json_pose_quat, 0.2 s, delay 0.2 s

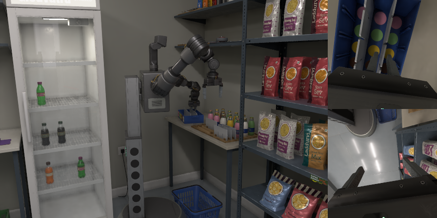R 398 -289 1203, -1 0 -100, 96 28 -1, 110. L 526 736 889, 0 34 -94, 100 0 0, 24. Base. Camera -184 -2096 1499, 14 97 -20, 99 -15 -2
{"right": {"position": [0.398, -0.289, 1.203], "rotation": [0.003, -0.600, -0.800, 0.002], "gripper": 0.110}, "left": {"position": [0.526, 0.736, 0.889], "rotation": [0.123, -0.697, -0.695, -0.124], "gripper": 0.024}, "base": [0.000, 0.000, 0.000]}

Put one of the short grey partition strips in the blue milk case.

{"left": {"position": [0.533, 0.691, 0.948], "rotation": [0.109, -0.688, -0.709, -0.107]}}
